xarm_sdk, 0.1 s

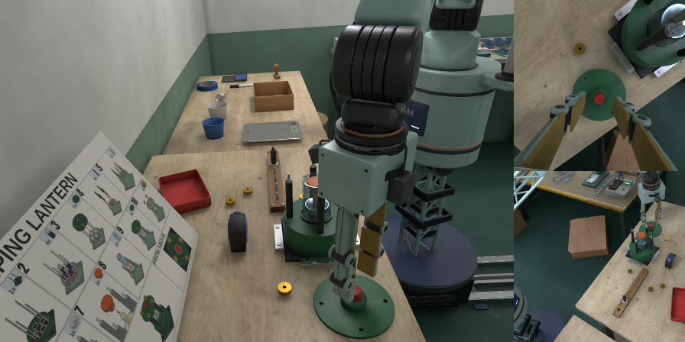R 776 629 75, 0 -1 -100, -90 -43 1, 58. Base. Camera 1050 998 525, -26 -83 -49, -94 33 -6
arm.set_servo_cartesian([776.0, 629.1, 75.1, 179.6, -0.2, -64.7])
arm.set_gripper_position(281)
base.move(0.0, 0.0, 0.0)

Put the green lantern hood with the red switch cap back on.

arm.set_servo_cartesian([775.9, 628.5, 71.5, 180.0, 0.0, -64.7])
base.move(0.0, -0.1, 0.0)
